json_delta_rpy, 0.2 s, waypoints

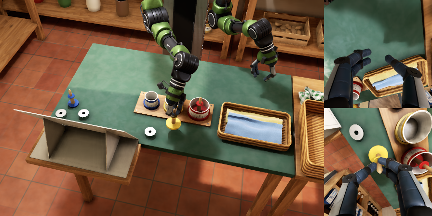R 665 91 134, 0 0 -100, -94 34 0, 1, tips 0 -10 145, 12 8 147, -12 7 146. L 347 440 127, 0 0 -100, 50 86 0, 31, tips 0 25 145, 12 -23 146, -12 -23 147. Base. Camera 1524 223 1187, -63 -13 -76, -22 97 1

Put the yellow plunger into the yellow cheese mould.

{"right": {"position": {"x": -59.7, "y": -12.5, "z": 33.0}, "rotation": {"roll": -0.1, "pitch": 0.1, "yaw": 0.0}, "thumb": {"thumb_x": 0.0, "thumb_y": 4.0, "thumb_z": -1.0}, "index": {"index_x": 0.0, "index_y": -3.2, "index_z": -1.1}, "middle": {"middle_x": 0.0, "middle_y": -2.5, "middle_z": -0.9}}, "left": {"position": {"x": -0.1, "y": -0.1, "z": 0.1}, "grip": 0.25, "thumb": {"thumb_x": 0.0, "thumb_y": 0.2, "thumb_z": -0.1}, "index": {"index_x": 0.0, "index_y": -0.4, "index_z": 0.3}, "middle": {"middle_x": 0.0, "middle_y": -0.3, "middle_z": -0.1}}, "base": {"forward": 0.2, "left": -0.6, "turn_left": 0.0}}
